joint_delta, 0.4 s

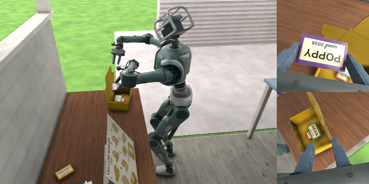R joints 83 52 -75 97 114 -66 -37, 502 -132 1063, 10 67 -74, 98 -20 -5, 35. L joints 104 44 -103 135 59 -94 110, 422 178 1028, 58 21 -79, 32 -95 -1, 93. Torso joints 410. Base. Camera 80 1438 1839, 12 -82 -56, -99 -14 0

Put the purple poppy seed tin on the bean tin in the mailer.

R472452511353580413246500 L411349448469393517576490 B500500500
